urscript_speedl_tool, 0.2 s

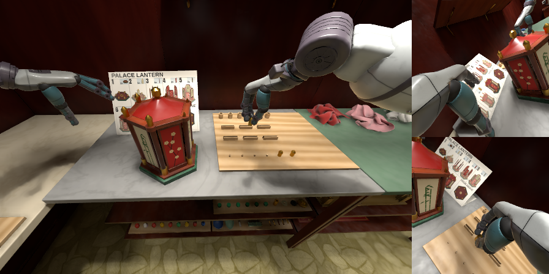R 163 251 418, -1 100 0, -37 0 93, 6, tips 21 45 153, 34 71 155, 9 71 154. L -408 226 449, 23 94 26, -65 35 -68, 119, tips 22 14 152, 30 -130 154, 6 -130 154. Base. Head -1 39. Camera 433, 0 63 78, 100 0 0

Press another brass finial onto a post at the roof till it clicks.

speedl(in_tool([0.161, 0.111, -0.146, 0.00, 0.00, 0.00]), a=5) # right
rq_move(255) # right
set_thumb([0.000, 0.000, 0.000]) # right
set_index([0.000, 0.000, 0.000]) # right
set_middle([0.000, 0.000, 0.000]) # right
speedl(in_tool([0.000, 0.000, 0.000, 0.00, 0.00, 0.00]), a=5) # left
rq_move(0) # left
set_thumb([0.000, 0.000, 0.000]) # left
set_index([0.000, 0.000, 0.000]) # left
set_middle([0.000, 0.000, 0.000]) # left
set_base([0.000, 0.000, 0.00])
set_head([0.00, 0.00])
